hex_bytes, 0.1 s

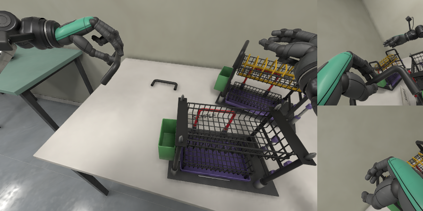R 293 124 369, -48 6 88, 86 -17 48, 25, tips 15 27 124, 23 67 125, 6 67 125, -10 40 66, -22 39 59. L -115 156 353, 71 70 3, -67 70 -24, 11, tips 15 -32 124, 24 -58 126, 6 -58 125, -10 -41 58, -21 -38 55. Base. Head 0 34. Camera 486, 0 71 71, 100 0 0

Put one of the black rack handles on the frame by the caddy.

800800800800800800BC28008008008008008008008008008008008008008008008437C381685B811824FFF800800800800800800800800800800800800800800800800800800800800
